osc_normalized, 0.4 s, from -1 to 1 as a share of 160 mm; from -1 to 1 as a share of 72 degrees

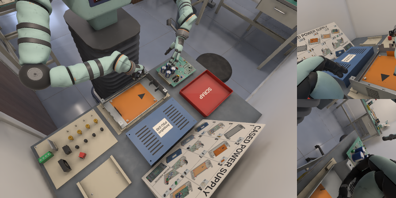R 336 -27 61, 21 3 -98, 0 100 3, 1, tips 15 29 90, 16 47 91, 6 37 57. L 381 124 153, -12 -49 -86, -83 53 -19, 80, tips 13 7 104, 18 -84 106, 3 -86 105. Base. Camera 699 -352 731, -31 37 -88, 65 75 8

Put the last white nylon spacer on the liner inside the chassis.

[-0.002, 0.019, -0.234, 0.001, 0.003, 0.004, 1.00, 0.000, 0.000, 0.000, 0.000, 0.000, 0.000, 0.000, 0.002, -0.007, 0.000, 0.000, 0.000, 0.000, 0.000, 0.000, -0.97, 0.000, 0.000, 0.000, 0.000, 0.000, 0.000, 0.000, 0.000, 0.000, 0.000, 0.000, 0.000]
